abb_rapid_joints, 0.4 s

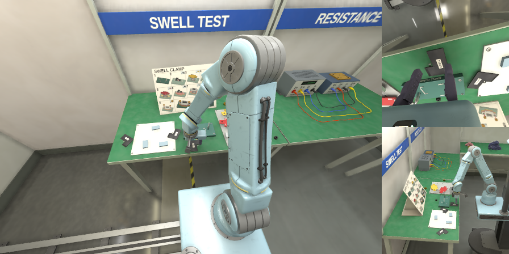R joints -3 24 20 134 -26 29 34, 393 125 49, -1 0 -100, 4 100 0, 48. Torso joints 458. Base. Head -8 50. Camera 17 174 636, 64 -9 -76, -13 -99 0
MoveAbsJ [-3.4,24.1,20.5,133.6,-25.9,29.3,33.7], vmax, fine, tool0;
g_MoveTo 48.0;
Set_torso [458.1];
Set_base [0.0,0.0,0.0];
Set_head [-7.7,49.7];

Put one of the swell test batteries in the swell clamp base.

MoveAbsJ [-5.7,25.8,18.4,134.0,-27.0,26.2,36.6], vmax, fine, tool0;
Set_base [0.0,0.1,0.0];
